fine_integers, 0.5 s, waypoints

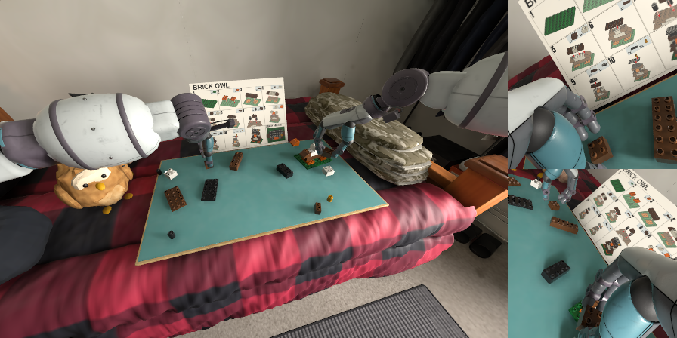R 697 -346 129, -1 1 -100, 73 68 0, 26, tips 21 32 153, 34 78 155, 8 80 154. L 791 79 75, 0 -1 -100, -98 -21 0, 45, tips 21 -25 153, 34 -91 154, 9 -91 154. Camera 262 -13 481, 73 -12 -68, -16 -99 0
69707,-34577,12882,-12428,-28724,-32,2610,2114,3240,15290,3433,7828,15501,847,7954,15413,79079,7895,7468,24385,-19776,110,4506,2088,-2521,15306,3364,-9074,15437,878,-9060,15441

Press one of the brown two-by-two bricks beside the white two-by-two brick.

76148,-37388,14674,-17582,-26013,-44,1145,2353,5377,14722,3261,6717,15185,795,7064,15093,79083,7888,7473,24383,-19775,112,4517,2095,-2496,15307,3370,-9151,15432,880,-9040,15435
